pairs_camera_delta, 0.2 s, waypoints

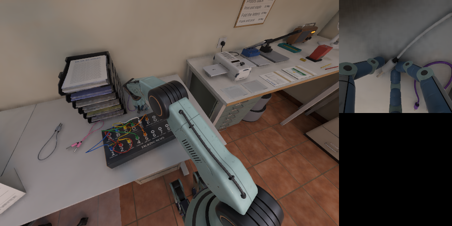R -205 -41 856, 1 41 91, -93 -33 16, 15, tips 0 -30 146, 7 4 147, -8 5 147. Base. Camera 1394, 0 -62 -79

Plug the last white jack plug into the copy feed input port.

position x=+0 y=+2 z=+2 rotation rx=+0.0 ry=-0.2 rz=+0.1 grip=+1 thumb thumb_x=+0 thumb_y=-1 thumb_z=+1 index index_x=+0 index_y=+0 index_z=+0 middle middle_x=+1 middle_y=+0 middle_z=+0 | base forward=+0 left=+0 turn_left=+0.0
